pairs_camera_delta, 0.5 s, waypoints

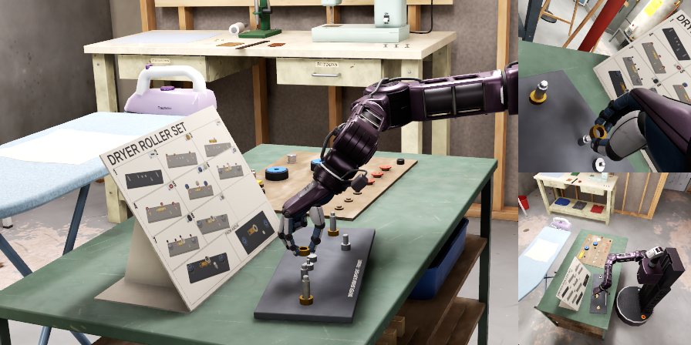R 76 131 1505, 4 96 27, -100 6 -7, 14, tips 11 25 104, 20 51 105, 5 50 105, -8 35 48, -18 34 44. Base. Camera 609, -5 -96 -27

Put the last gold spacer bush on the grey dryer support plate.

position x=+2 y=+18 z=+7 grip=-13 thumb thumb_x=+2 thumb_y=+13 thumb_z=-4 index index_x=-1 index_y=-8 index_z=-3 middle middle_x=+0 middle_y=-5 middle_z=-2 ring ring_x=+0 ring_y=+0 ring_z=+0 little little_x=+0 little_y=+0 little_z=+0 | base forward=+0 left=+0 turn_left=+0.0
